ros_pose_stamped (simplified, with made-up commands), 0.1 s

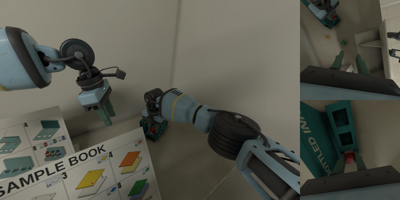R 637 -47 49, 0 0 -100, -59 -81 0, 29. L 500 117 256, 0 -21 -98, -100 1 -1, 38. Base. Head -3 30. Camera 192 -5 503, 86 -4 -51, -5 -100 0
right_pose: {position: {x: 0.6372, y: -0.0468, z: 0.0489}, orientation: {x: 0.952, y: -0.308, z: -0.002, w: 0.001}}
right_gripper: {position: 0.0290}
left_pose: {position: {x: 0.5001, y: 0.1173, z: 0.2559}, orientation: {x: 0.701, y: -0.706, z: 0.075, w: 0.072}}
left_gripper: {position: 0.0383}
base: {forward: 0.0000, left: 0.0000, turn_left: 0.000}
head: {pan: -0.052, tilt: 0.530}

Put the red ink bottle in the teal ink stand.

right_pose: {position: {x: 0.6374, y: -0.0469, z: 0.0489}, orientation: {x: 0.951, y: -0.308, z: -0.002, w: 0.001}}
right_gripper: {position: 0.0460}
left_pose: {position: {x: 0.5003, y: 0.1174, z: 0.2560}, orientation: {x: 0.701, y: -0.706, z: 0.075, w: 0.072}}
base: {forward: -0.0001, left: 0.0000, turn_left: 0.000}
